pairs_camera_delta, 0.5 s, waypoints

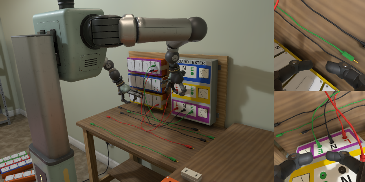R 243 21 1327, 23 88 42, -47 -28 84, 20, tips 0 -20 129, 23 98 133, 0 18 131, -23 103 129. L -33 81 1646, 52 83 20, -79 38 49, 21, tips 0 20 129, 23 -102 129, 0 -18 131, -23 -102 129. Base. Camera 626, -6 -96 -28

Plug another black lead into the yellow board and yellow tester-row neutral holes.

R: position x=+68 y=+71 z=-82 rotation rx=+3.2 ry=+28.4 rz=+14.6 thumb thumb_x=+0 thumb_y=+0 thumb_z=+0 index index_x=+0 index_y=+4 index_z=-4 middle middle_x=+0 middle_y=+0 middle_z=+0 ring ring_x=+0 ring_y=+0 ring_z=+1 | L: position x=-60 y=-4 z=+22 rotation rx=-7.3 ry=-30.4 rz=+1.0 grip=+1 thumb thumb_x=+0 thumb_y=+0 thumb_z=+0 index index_x=+0 index_y=+0 index_z=+0 middle middle_x=+0 middle_y=+0 middle_z=+0 ring ring_x=+0 ring_y=+0 ring_z=+0 | base forward=+0 left=+0 turn_left=+0.0
